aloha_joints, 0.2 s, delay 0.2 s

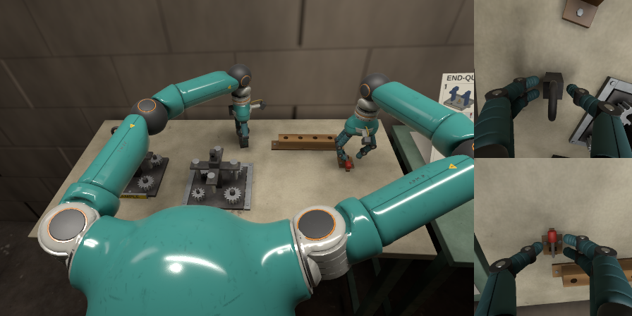R joints 111 98 -80 101 106 -86 -61, 486 -398 918, 1 5 -100, 2 100 5, 31, tips 0 -24 146, 12 24 147, -12 24 147. L joints 127 20 -88 46 -75 87 -114, 607 -55 895, 2 1 -100, -97 -23 -2, 42, tips 0 30 146, 12 -30 147, -12 -29 146. Torso joints 379. Base. Camera -199 -137 1571, 71 10 -70, 7 -100 -7
[2.222, 0.349, -1.535, 0.811, -1.309, 1.525, -1.993, 0.34, 0.000, 0.030, 0.146, 0.012, -0.030, 0.147, -0.012, -0.029, 0.146, 1.929, 1.714, -1.397, 1.764, 1.856, -1.499, -1.070, 0.24, 0.000, -0.024, 0.146, 0.012, 0.024, 0.147, -0.012, 0.024, 0.147, 0.379, 0.000, 0.000, 0.000]

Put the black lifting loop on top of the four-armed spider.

[2.221, 0.351, -1.535, 0.815, -1.310, 1.521, -1.990, 0.34, 0.000, 0.031, 0.145, 0.012, -0.029, 0.147, -0.012, -0.029, 0.146, 1.932, 1.716, -1.394, 1.764, 1.857, -1.503, -1.070, 0.25, 0.000, -0.025, 0.145, 0.012, 0.024, 0.147, -0.012, 0.023, 0.147, 0.378, 0.000, 0.000, 0.000]
